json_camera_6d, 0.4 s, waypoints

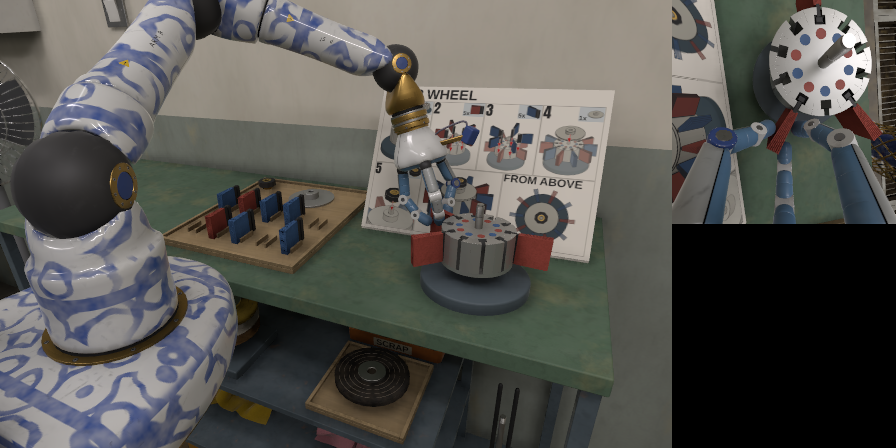R 171 -15 764, 30 94 14, -85 33 -40, 21, tips 0 -20 147, 16 9 146, -15 10 146. Base. Camera 411, -5 -90 -43
{"arm": {"position": [0.171, -0.015, 0.764], "rotation": [0.425, -0.001, -0.905, -0.855, 0.330, -0.401], "gripper": 0.021, "thumb": [0.000, -0.020, 0.147], "index": [0.016, 0.009, 0.146], "middle": [-0.015, 0.010, 0.146]}, "base": [0.000, 0.000, 0.000]}

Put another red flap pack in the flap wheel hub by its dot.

{"arm": {"position": [0.159, -0.059, 0.743], "rotation": [0.425, -0.001, -0.905, -0.854, 0.330, -0.401], "gripper": 0.028, "thumb": [0.000, -0.023, 0.147], "index": [0.020, 0.012, 0.147], "middle": [-0.020, 0.012, 0.146]}, "base": [0.000, 0.000, -0.001]}
